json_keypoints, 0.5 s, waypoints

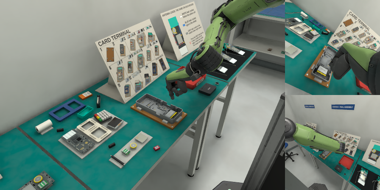R 243 -400 931, 1 -2 -100, 24 -97 2, 0, tips 21 44 80, 17 48 125, 6 44 75, -10 40 66. Base. Camera 783 102 1443, -50 -65 -57, -79 61 0
{"arm": {"points": [241.1, -397.1, 1051.0, 240.2, -389.8, 930.8, 244.9, -409.3, 931.2], "thumb": [21.2, 44.2, 80.3], "index": [17.4, 47.8, 124.5], "middle": [5.9, 43.5, 74.6], "ring": [-10.3, 39.8, 66.3]}, "base": [0.0, 0.0, 0.000]}

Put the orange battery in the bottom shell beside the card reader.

{"arm": {"points": [241.0, -398.7, 1061.1, 239.8, -390.7, 940.9, 244.6, -410.1, 941.2], "thumb": [21.6, 44.0, 80.2], "index": [17.4, 47.6, 124.8], "middle": [5.8, 43.3, 74.9], "ring": [-10.3, 39.8, 66.2]}, "base": [0.1, 0.0, 0.000]}
